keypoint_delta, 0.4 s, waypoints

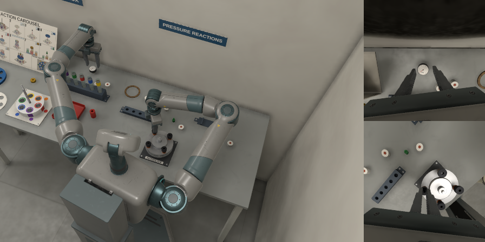R -45 1500 963, 0 100 0, 27 0 -96, 13. L -439 1559 1451, 0 100 0, 98 0 -18, 57. Base. Camera 1623, 5 83 56, 100 -6 0

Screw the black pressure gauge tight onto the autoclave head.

R500518500531499491467499508 L500501502500500499500500499 B501500500
